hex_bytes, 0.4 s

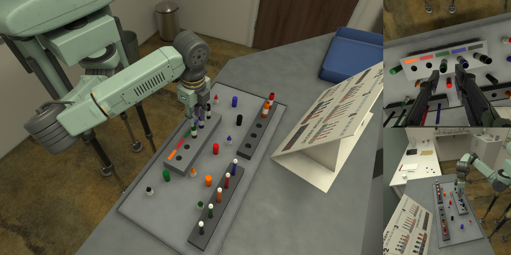R -17 566 490, 0 100 0, 68 0 73, 32. Base. Camera 707, -4 78 62, 100 5 0

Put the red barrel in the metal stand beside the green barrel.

680BCA791800800800BC4800800800
